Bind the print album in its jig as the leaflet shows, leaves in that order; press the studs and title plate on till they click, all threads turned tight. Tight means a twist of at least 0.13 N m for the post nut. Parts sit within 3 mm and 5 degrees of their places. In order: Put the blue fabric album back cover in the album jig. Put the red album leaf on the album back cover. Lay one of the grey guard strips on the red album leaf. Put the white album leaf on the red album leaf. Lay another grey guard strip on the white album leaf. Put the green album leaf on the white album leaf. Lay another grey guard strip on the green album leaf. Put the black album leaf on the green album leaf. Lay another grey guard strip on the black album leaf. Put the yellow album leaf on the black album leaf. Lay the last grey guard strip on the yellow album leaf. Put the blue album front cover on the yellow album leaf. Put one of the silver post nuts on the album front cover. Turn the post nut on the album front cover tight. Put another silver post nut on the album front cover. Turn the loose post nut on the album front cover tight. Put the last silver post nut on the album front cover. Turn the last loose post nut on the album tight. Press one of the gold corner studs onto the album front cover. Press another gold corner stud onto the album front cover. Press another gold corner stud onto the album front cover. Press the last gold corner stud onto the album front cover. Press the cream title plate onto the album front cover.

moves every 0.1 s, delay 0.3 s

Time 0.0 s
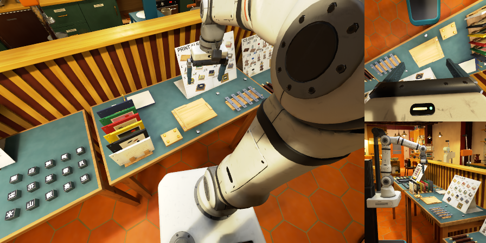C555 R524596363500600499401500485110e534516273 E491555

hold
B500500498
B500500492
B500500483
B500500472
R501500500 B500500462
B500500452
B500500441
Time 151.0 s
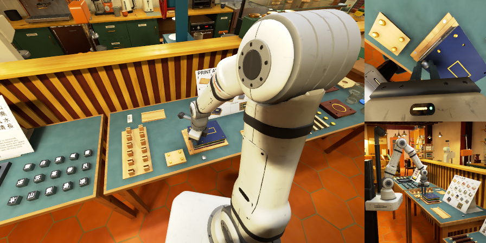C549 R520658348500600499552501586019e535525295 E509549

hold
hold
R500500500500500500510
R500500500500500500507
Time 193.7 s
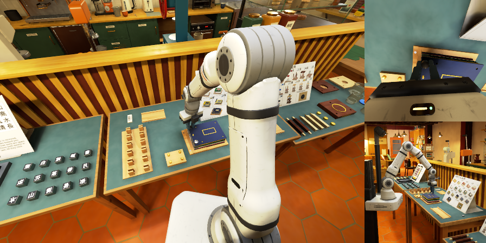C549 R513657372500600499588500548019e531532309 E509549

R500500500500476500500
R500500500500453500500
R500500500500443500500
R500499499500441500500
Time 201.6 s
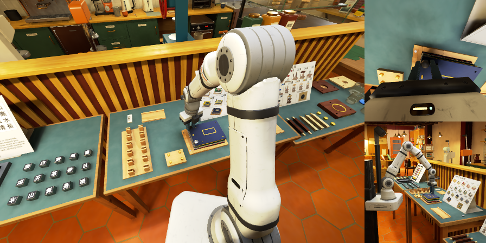C549 R513657372500600500579500561026e530532309 E509549

R500500499500441500500
R500500499500441500500
R500500500500441500500
R500499500500441500500
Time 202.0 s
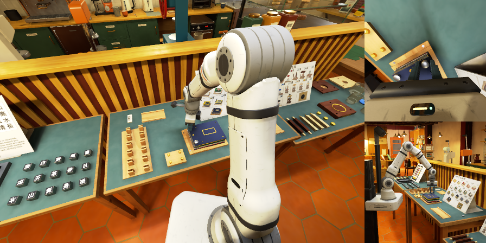C549 R513657372500600499503501600026e530532309 E509549

R500499500500441500500
R500500500499441500500
R500500500499441500500
R500500500500441500500
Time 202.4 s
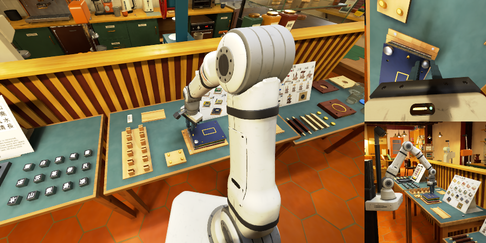C549 R513657372501600499424501565026e530532309 E509549

R500499500500441500500
R500499500500441500500
R500500500500441500500
R500500499500441500500
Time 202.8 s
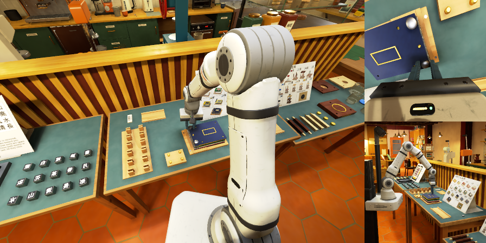C549 R513657372500600499402500481026e530532309 E509549

R500500499500440500500
R500500500500440500500
R500500500500441500500
R500500500500441500500
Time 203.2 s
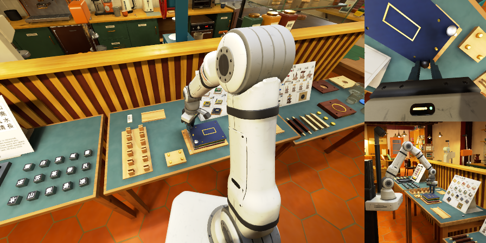C549 R513657372500600499453499412026e530532309 E509549

R500500500500441500500
R500500500500441500500
R500499500500441500500
R500499500500441500500
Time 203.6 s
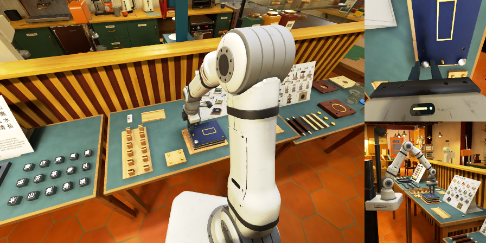C549 R513657372500600499540499408026e530532309 E509549

R500500500500445500474
R500500500500466500500
R500500500500488500500
hold
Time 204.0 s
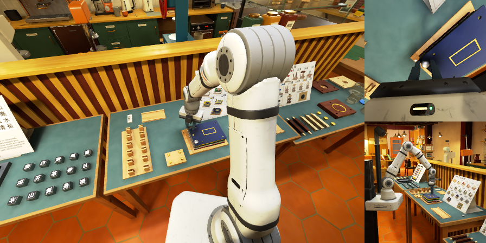C549 R513657372500600499597499474026e530532309 E509549

R500500500500504500500
R500500500500525500500
R500500500500548500500
R500500500500558500500
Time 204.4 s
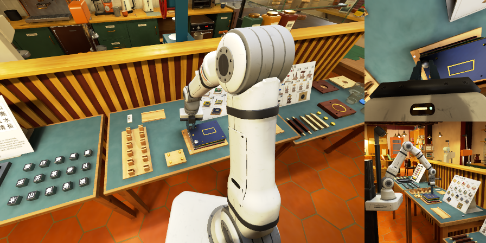C549 R513657372501600499600499505019e530532309 E509549

R500500500500559500500
R500500500500559500500
R501500500500559500500
R501500499500559500500
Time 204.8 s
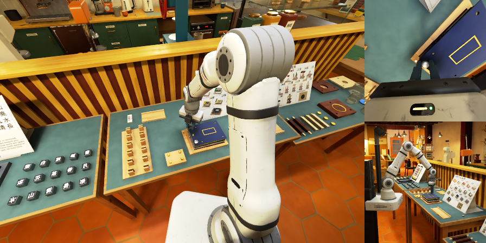C549 R513657372500600499585499448019e530532309 E509549

R501500499500559500500
R501500499500559499500
R500500499500559499500
R500500499500559500500
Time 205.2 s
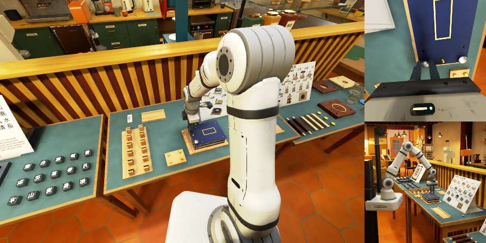C549 R513657372500600499513499401019e531532309 E509549

R500500499500559500500
R500500499500559500500
R500500500500559500500
R500500500500560500500
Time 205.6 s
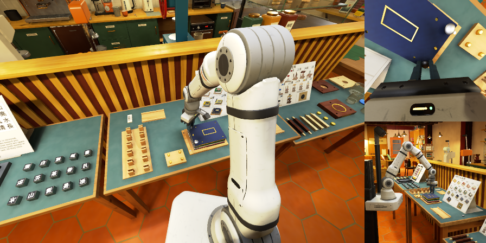C549 R513657372500600499431500428019e530532309 E509549

R500500500500560500500
R500500500500559500500
R500500500500559500500
R500500500500559500500
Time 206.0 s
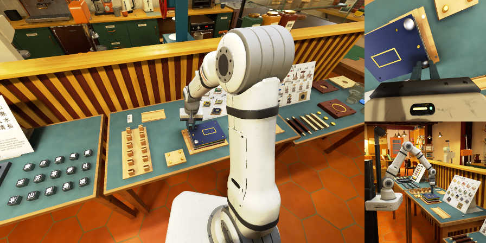C549 R513657372501600499400501510019e530532309 E509549

R500500500500559500500
R500500500500559500500
R500500500500559500500
R500500500500559500500
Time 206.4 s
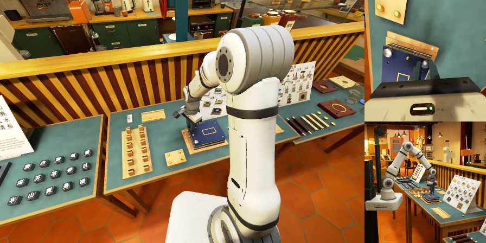C549 R513657372500600499445501584019e530532310 E509549

R500500500500559500500
R500500500500560499500
R500500499500555499500
R500500499501534500500
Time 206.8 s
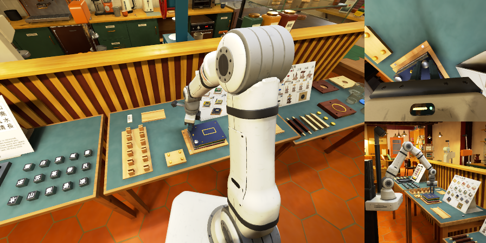C549 R513657372500600499531501595019e530532310 E509549

R500500499501512500500
R500500499500502500500
hold
R500500499499500500510
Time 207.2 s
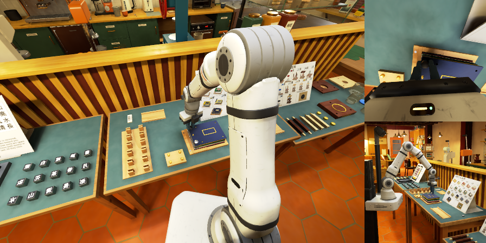C549 R513657372500600499587500549019e530532309 E509549

R500500499499500500507
hold
R500499500
R500499500500495500500
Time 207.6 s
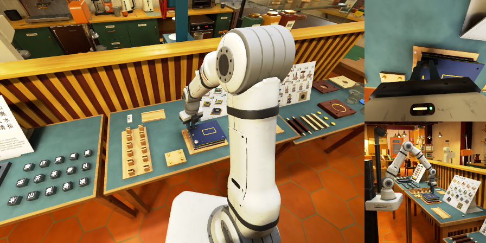C549 R513657372500600499588500547019e530532309 E509549

R500500500500475500500
R500500500500453500500
R500500500500443500500
R500499500500441500500
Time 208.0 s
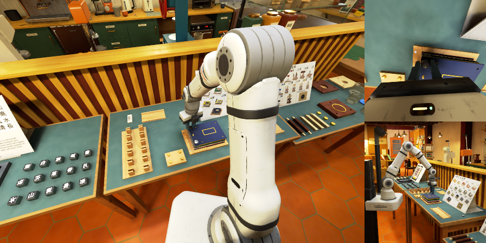C549 R513657371500600499587500550026e530532309 E509549

R500499500500441500500
R500500500500441500500
R500500500500441500500
R500499500500441500500
